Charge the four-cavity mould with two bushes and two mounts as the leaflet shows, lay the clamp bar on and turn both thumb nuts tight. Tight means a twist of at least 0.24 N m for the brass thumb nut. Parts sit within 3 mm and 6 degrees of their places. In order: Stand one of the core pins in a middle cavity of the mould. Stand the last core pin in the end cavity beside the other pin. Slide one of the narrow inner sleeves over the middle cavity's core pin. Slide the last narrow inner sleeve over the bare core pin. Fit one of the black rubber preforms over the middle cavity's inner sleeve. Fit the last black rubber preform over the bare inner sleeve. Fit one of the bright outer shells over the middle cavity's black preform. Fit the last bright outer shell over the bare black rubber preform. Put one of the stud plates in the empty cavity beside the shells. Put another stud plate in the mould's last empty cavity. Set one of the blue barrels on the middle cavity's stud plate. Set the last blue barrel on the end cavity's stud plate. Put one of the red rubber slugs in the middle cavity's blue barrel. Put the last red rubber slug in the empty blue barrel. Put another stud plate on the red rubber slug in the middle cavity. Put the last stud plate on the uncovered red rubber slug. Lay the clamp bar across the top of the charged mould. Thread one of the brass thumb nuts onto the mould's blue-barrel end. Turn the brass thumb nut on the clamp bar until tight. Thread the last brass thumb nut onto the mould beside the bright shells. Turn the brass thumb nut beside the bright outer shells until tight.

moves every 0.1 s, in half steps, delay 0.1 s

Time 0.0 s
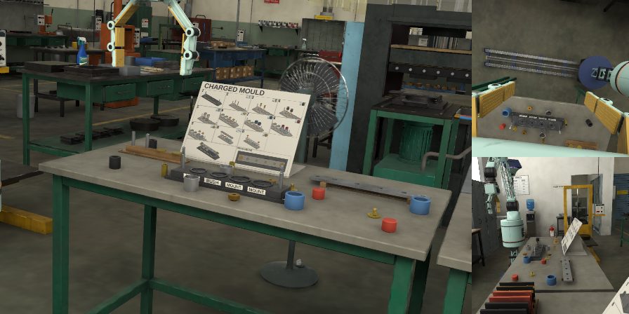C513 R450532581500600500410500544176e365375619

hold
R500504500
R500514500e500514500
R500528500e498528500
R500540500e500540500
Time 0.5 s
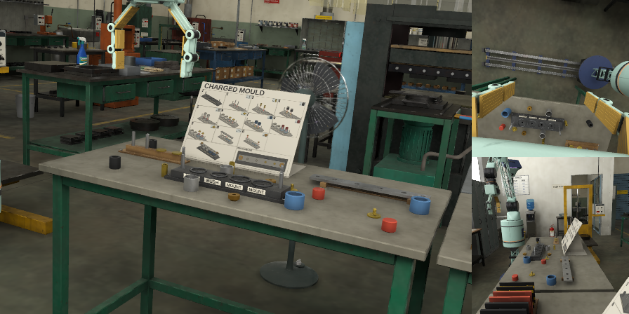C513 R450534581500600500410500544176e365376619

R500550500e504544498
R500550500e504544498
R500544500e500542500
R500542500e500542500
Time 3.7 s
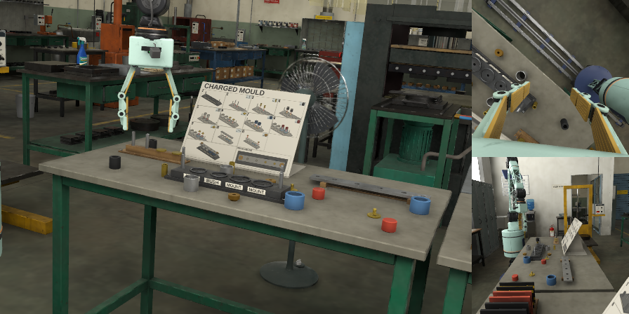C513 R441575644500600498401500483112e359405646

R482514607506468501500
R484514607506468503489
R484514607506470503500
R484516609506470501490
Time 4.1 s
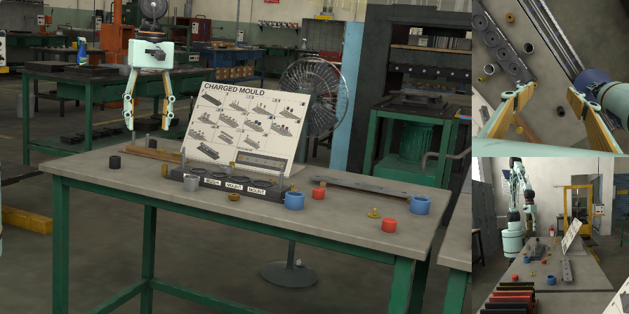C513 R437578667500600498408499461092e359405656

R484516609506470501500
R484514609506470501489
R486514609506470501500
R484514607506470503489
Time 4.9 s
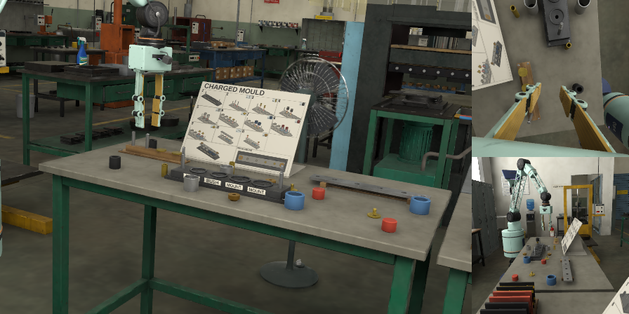C513 R431584713501600498434499425053e362409678

R487516601506468501500
R486516593506470503496
R490522575504478502500
R494524556504486500500
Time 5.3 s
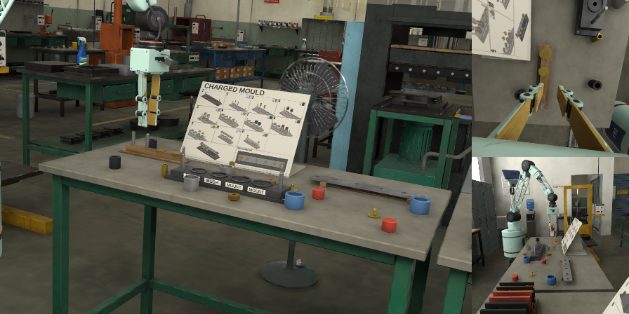C513 R428587733500600498452498412040e364413690

R497524530
R501522512
R502514502
hold
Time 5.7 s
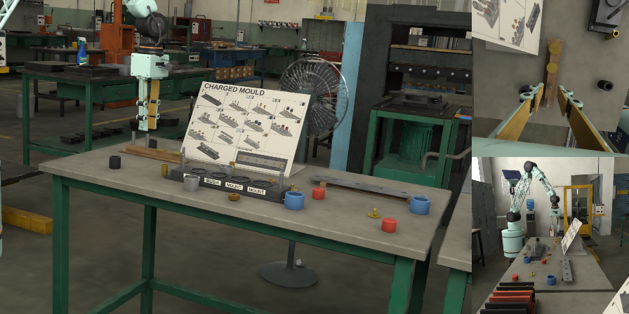C513 R427592739500600499456499410040e366416696

hold
R500500500502500500500
hold
hold
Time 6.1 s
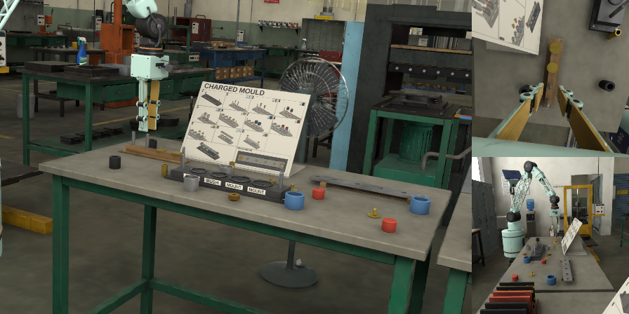C513 R427593739500600500456500410040e367416696

hold
R500518502
R502534504
R502542504
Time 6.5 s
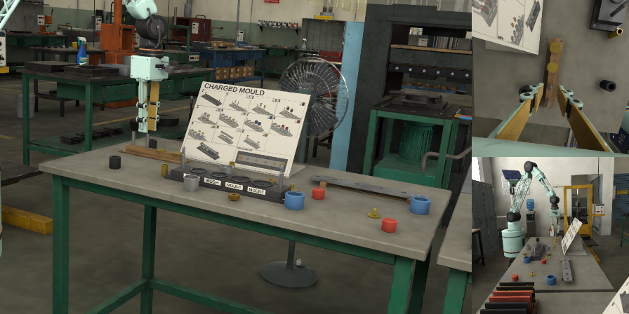C513 R427595739500600500456500410040e367416696

R500534500
R500526500
R500518500
hold
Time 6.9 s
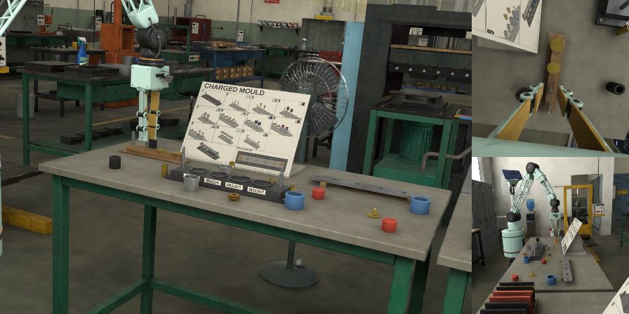C513 R427602740500600500456500410040e372420700

hold
R500500500
R500500500500500500460
hold
hold
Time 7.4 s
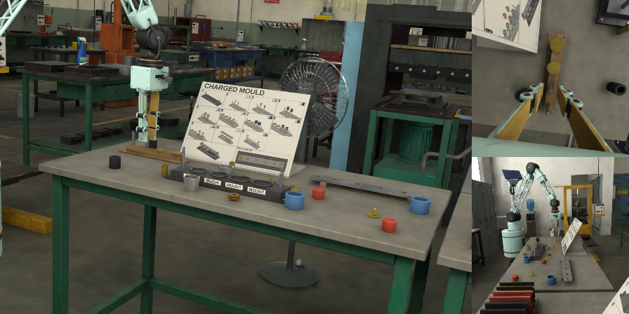C513 R427602740500600500456500410040e373420700

hold
hold
hold
hold
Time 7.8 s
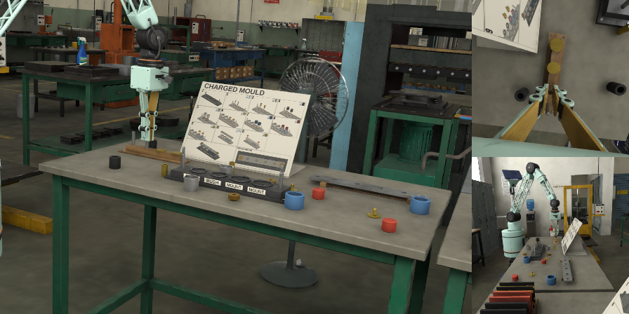C513 R427602740500600500456500410011e373420700

hold
R500488500
R500476500
R500462500
R502456498
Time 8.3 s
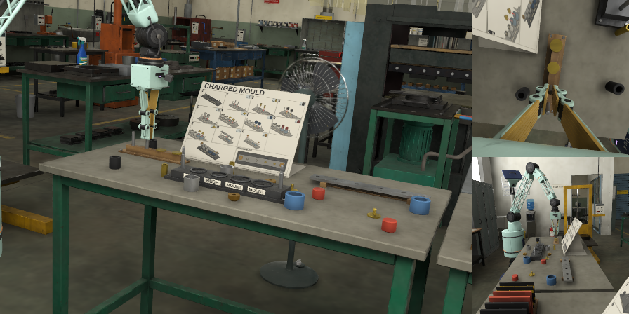C513 R427600739500600500456500410010e371419699

R512454485
R526456469
R546470447
R562484430
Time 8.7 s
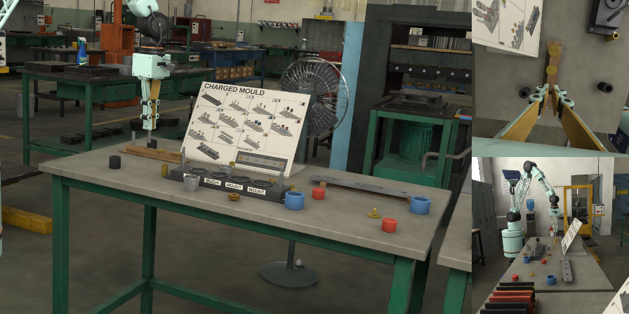C513 R429590736500600500456500410010e367415693

R571496421
R569500417
R569502417
R569502417
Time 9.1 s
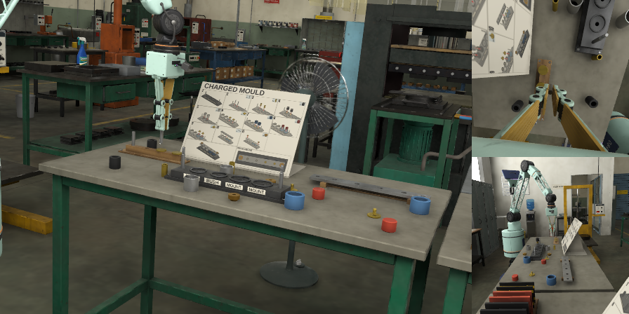C513 R443588721499600502456501410010e374416684

R569502419
R571502419
R571502419
R571502419
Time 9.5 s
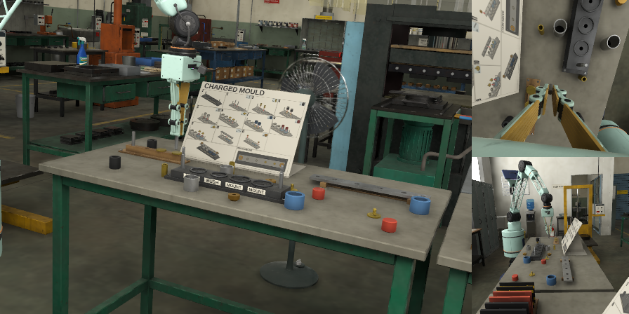C513 R458589703499600502456501410010e382418676

R569502419
R569502419
R571504417
R571504419
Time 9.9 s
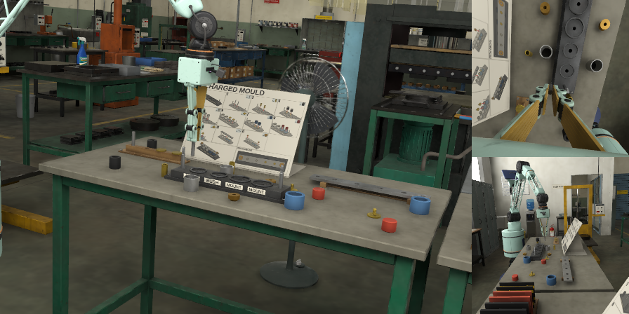C513 R473589686499600501456501410010e391422667

R569504421
R567506425
R555512436
R544520450
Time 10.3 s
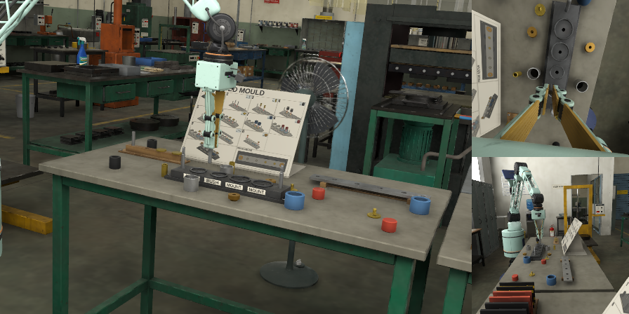C513 R487589669499600501456501410010e399428658

R525524471
R511522489
R502514500
hold
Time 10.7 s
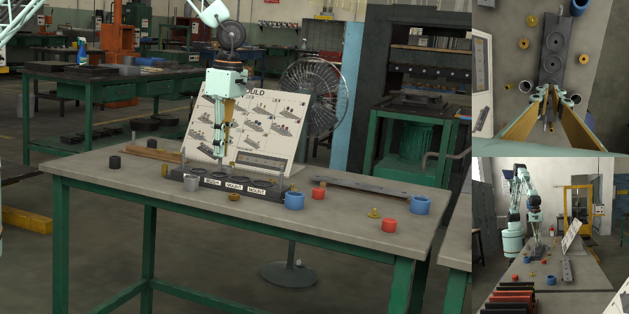C513 R494594662499600501456500410010e405432655

hold
hold
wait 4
R498502502
R498506504
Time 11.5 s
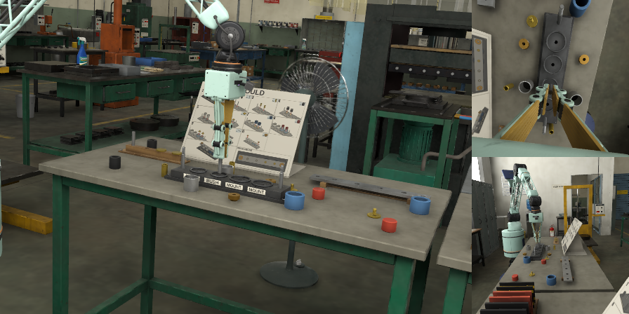C513 R494594662500600500456500410010e405432655

R498510504
R500512500
R500512500
R500510500
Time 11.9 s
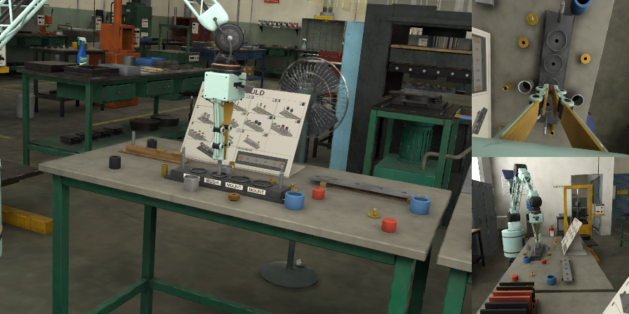C513 R493596662500600500456500410010e406433656

R500510500
R500512500
R500512500
R500512500
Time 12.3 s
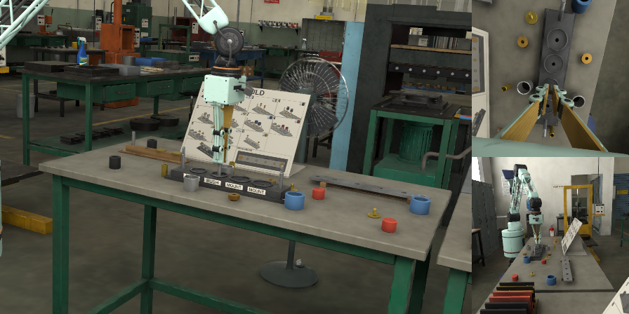C513 R493599662500600500456500410010e407434656

R500510500
R500508500
hold
hold
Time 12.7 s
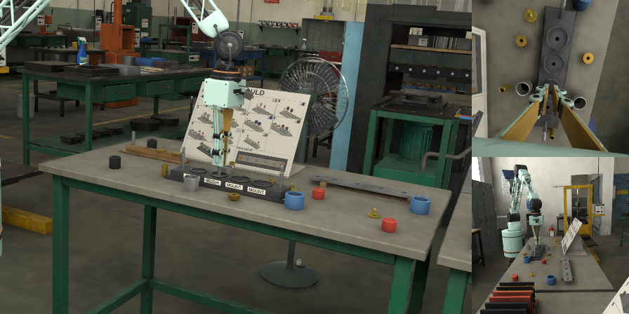C513 R493601662500600500456500410010e408435656

hold
R500500500500500500515
R500500500500500500512
hold
hold
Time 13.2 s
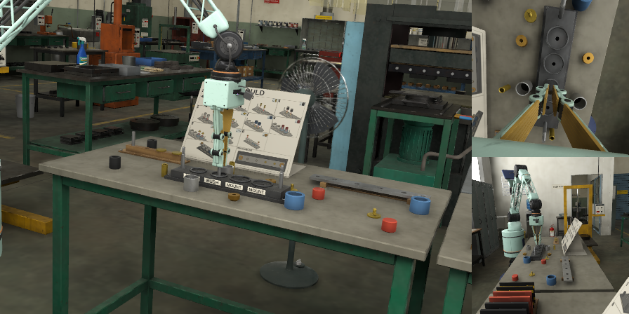C513 R493601662500600500456500410014e408435656

hold
hold
R500496500
R500486500
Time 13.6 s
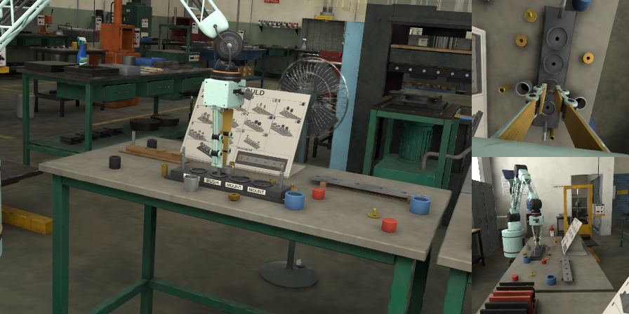C513 R493601662500600500456500410022e408435656

R500476500
R500468500
R493464507
R480458520
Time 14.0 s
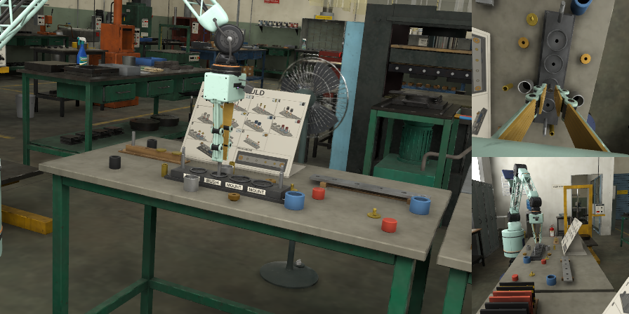C513 R493596662500600500456500410022e406433656

R459460540500500500503
R441474560
R430488573500500502505
R425496578
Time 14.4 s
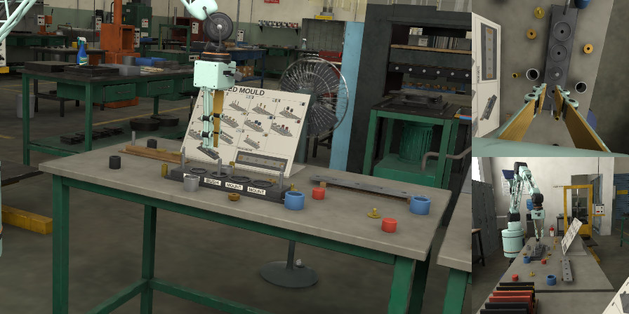C513 R484589672501600500456500410027e397426660

R425498580
R425498580
R425498580502500502503
R425498578
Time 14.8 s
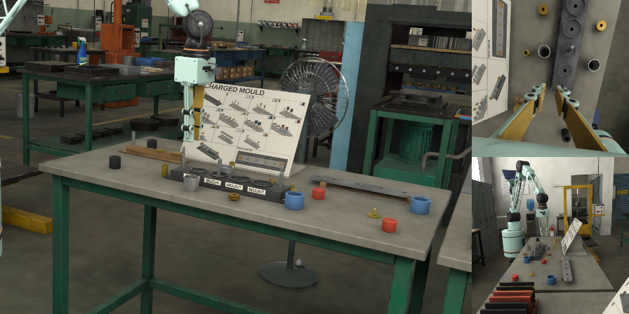C513 R468588689501600499456500410030e387420668

R425498578
R423500578
R423500580502500504503
R425500580
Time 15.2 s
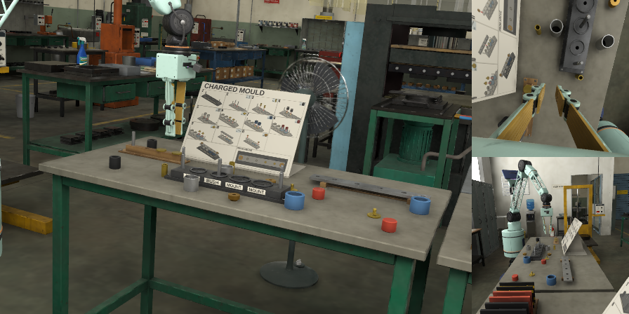C513 R452588706502600499456500410033e378416677

R425500580
R425498580
R425498580504500502504
R425500580
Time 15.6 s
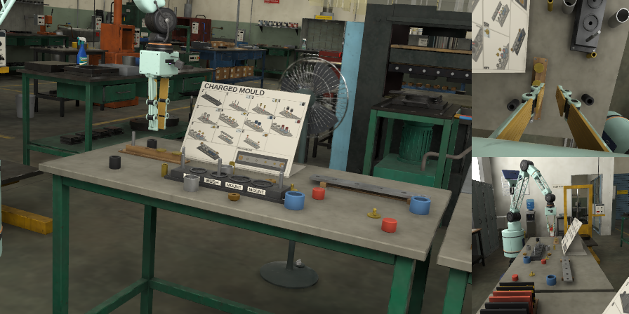C513 R436588723501600498456499410036e369414685

R425502578
R427502577504498504500
R434506569
R446512556
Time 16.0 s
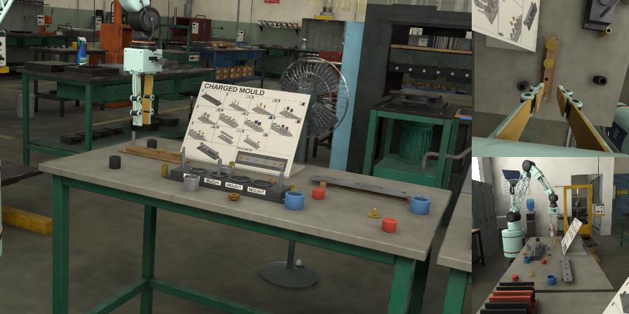C513 R420588739502600498456499410037e360412693

R464520538
R484522518
R497520506
hold
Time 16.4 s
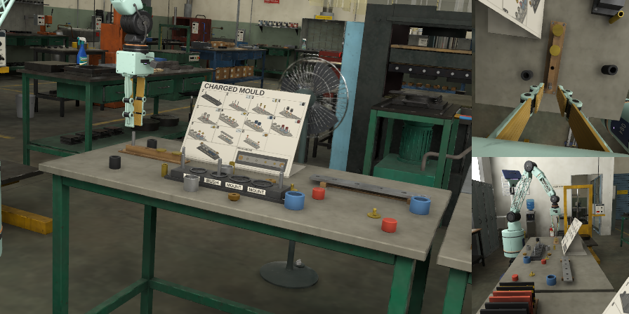C513 R413592746501600499456499410037e358413699

R500502500
hold
hold
hold
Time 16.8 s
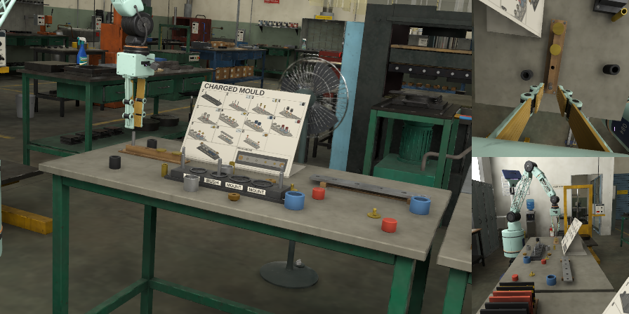C513 R413592746500600500456500410037e359414699

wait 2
R500518500
R500534500
R502540500
R500534498
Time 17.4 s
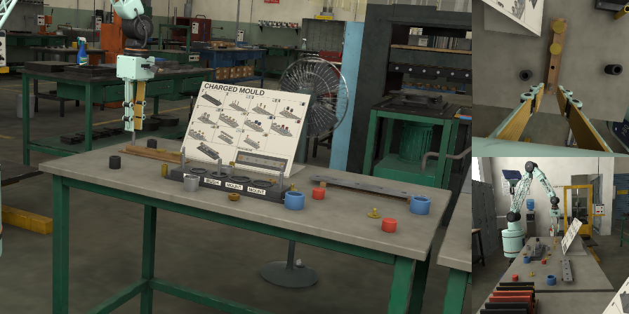C513 R413596746500600500456500410037e362415701

R500526500
R500516500
R498506500
hold
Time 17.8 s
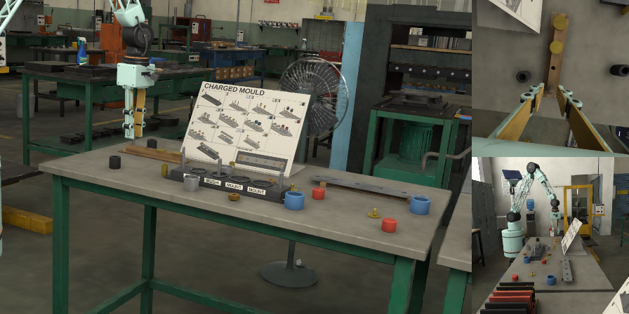C513 R414602746500600500456500410037e365418704

R500500500
R500500500500500500462
R500500500
hold
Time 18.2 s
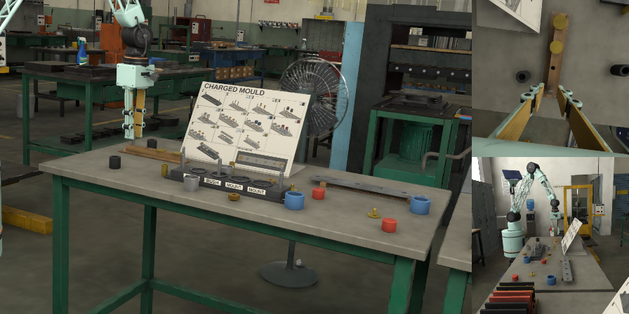C513 R413602746500600500456500410037e365418704

hold
hold
hold
hold
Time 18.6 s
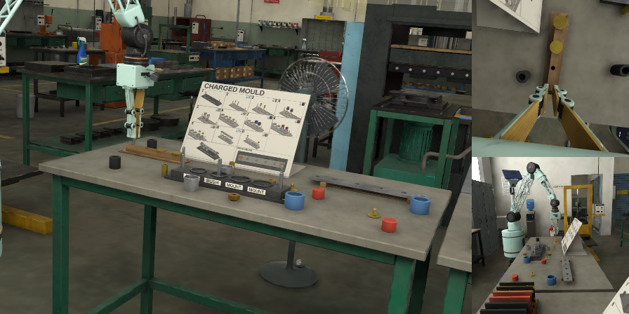C513 R413602746500600500456500410011e365418704

hold
R500488500
R500476500
R500462500
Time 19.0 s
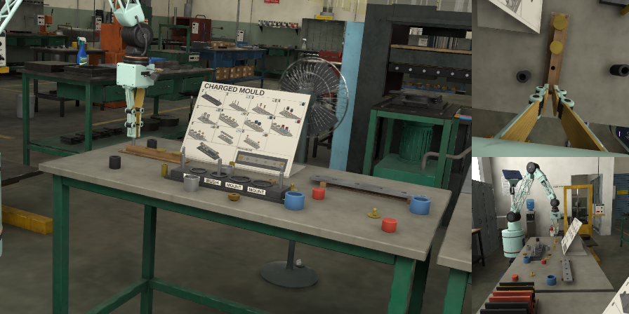C513 R413600746500600500456500410010e365418703

R504456498
R517452490
R534454480
R562466467
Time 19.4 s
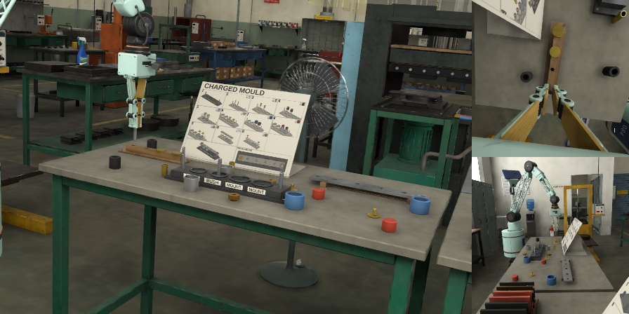C513 R416591745500600500456500410010e360414699

R581482455
R590494445
R587496439
R582498430
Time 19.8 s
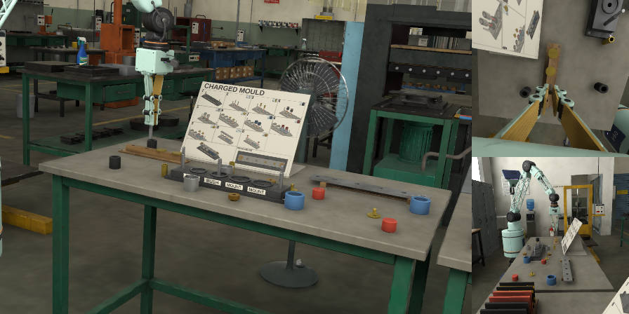C513 R433587735498600501456500410010e366414692

R577498424
R571498417
R566498415
R560500412
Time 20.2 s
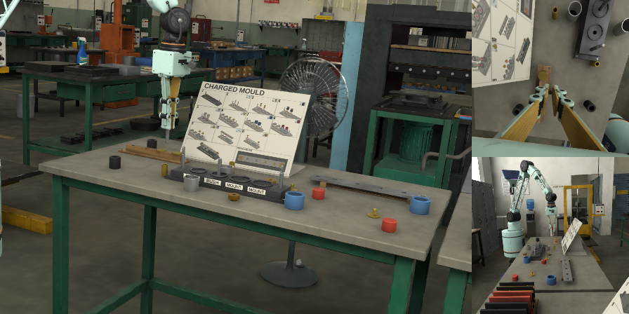C513 R448586718498600501456501410010e375416684

R558498410
R556496408
R554496407
R552500407
